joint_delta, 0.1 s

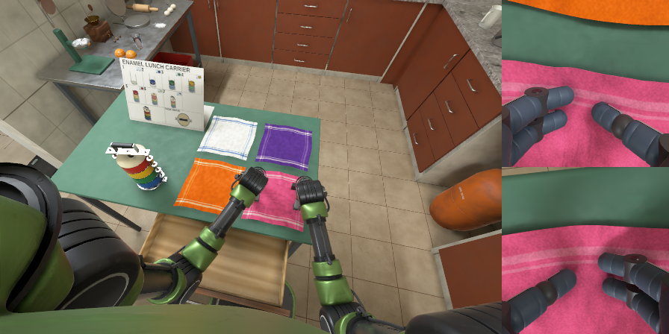R joints -19 -5 107 -14 -64 -159, 476 -108 834, 0 0 -100, -100 0 0, 19, tips 0 -16 142, 12 19 144, -12 21 144. L joints -24 -3 104 -17 -65 -154, 479 71 834, -1 0 -100, 100 -1 -1, 17, tips 0 14 141, 12 -18 143, -12 -22 144. Torso joints 661. Base. Camera 97 14 1653, 52 11 -85, 21 -98 0

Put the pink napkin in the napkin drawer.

R500500499498502501521t500487504i500510503m500508503 L500500496498505502522t500515505i500490503m500494503 B500500500
